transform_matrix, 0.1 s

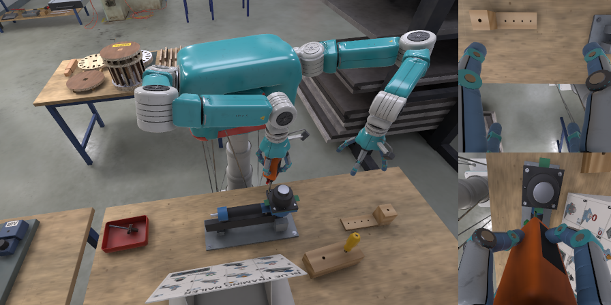R 371 14 371, 0 0 -100, 71 -71 0, 35, tips 0 -24 122, 24 0 122, 0 25 122, -24 0 121. L 383 326 323, 0 1 -100, 63 -77 0, 126, tips 0 73 123, 73 0 123, 0 -73 123, -73 0 123. Base. Camera 822 -202 962, -67 13 -73, 23 97 -5
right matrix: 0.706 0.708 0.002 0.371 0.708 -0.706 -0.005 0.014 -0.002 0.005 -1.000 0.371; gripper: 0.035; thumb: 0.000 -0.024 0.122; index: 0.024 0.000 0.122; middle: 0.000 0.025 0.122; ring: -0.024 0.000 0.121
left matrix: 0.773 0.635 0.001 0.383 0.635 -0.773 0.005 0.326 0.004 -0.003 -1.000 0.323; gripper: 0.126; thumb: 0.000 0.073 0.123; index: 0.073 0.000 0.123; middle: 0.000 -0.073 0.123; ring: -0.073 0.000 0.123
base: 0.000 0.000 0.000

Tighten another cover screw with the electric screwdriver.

right matrix: 0.582 0.813 -0.007 0.343 0.813 -0.582 -0.004 0.041 -0.007 -0.003 -1.000 0.371; gripper: 0.020; thumb: 0.000 0.008 0.101; index: -0.019 -0.004 0.087; middle: 0.001 -0.016 0.091; ring: 0.017 -0.004 0.089
left matrix: 0.773 0.635 0.001 0.383 0.635 -0.773 0.005 0.327 0.004 -0.003 -1.000 0.322
